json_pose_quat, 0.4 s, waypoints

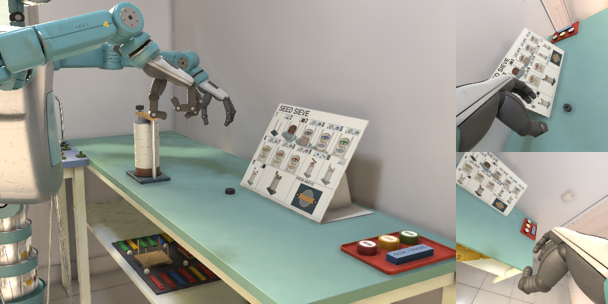R 410 -400 1099, 0 0 -100, 100 0 0, 21, tips 16 21 106, 17 72 107, 6 44 74. L 638 228 993, -1 0 -100, -90 43 1, 54, tips 15 -12 124, 24 -82 126, 6 -81 125. Base. Camera 251 -1492 1273, 24 95 -21, 97 -24 0
{"right": {"position": [0.410, -0.400, 1.099], "rotation": [0.001, -0.705, -0.709, -0.001], "gripper": 0.021, "thumb": [0.016, 0.021, 0.106], "index": [0.017, 0.072, 0.107], "middle": [0.006, 0.044, 0.074]}, "left": {"position": [0.638, 0.228, 0.993], "rotation": [0.004, 0.535, -0.845, -0.001], "gripper": 0.054, "thumb": [0.015, -0.012, 0.124], "index": [0.024, -0.082, 0.126], "middle": [0.006, -0.081, 0.125]}, "base": [0.000, 0.000, 0.000]}

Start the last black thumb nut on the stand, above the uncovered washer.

{"right": {"gripper": 0.022, "thumb": [0.016, 0.021, 0.107], "index": [0.016, 0.072, 0.107]}, "left": {"position": [0.666, 0.176, 0.899], "rotation": [0.001, 0.687, -0.726, 0.001], "gripper": 0.055}}
